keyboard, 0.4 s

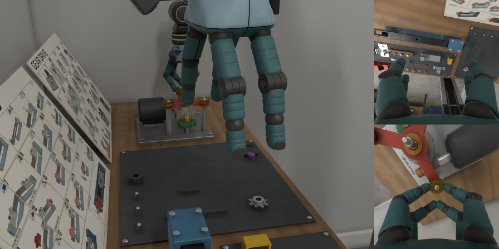R -20 330 1082, -1 100 0, -95 -1 30, 20, tips 19 -18 130, 19 18 130, -19 5 125, -19 -5 125. L 36 130 338, 0 100 0, -31 0 95, 112, tips 19 66 131, 19 -66 131, -19 -66 131, -19 66 131. Base. Camera 1286, -1 39 92, 100 2 0

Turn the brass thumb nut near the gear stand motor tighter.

R> d1 s1 e5 x15
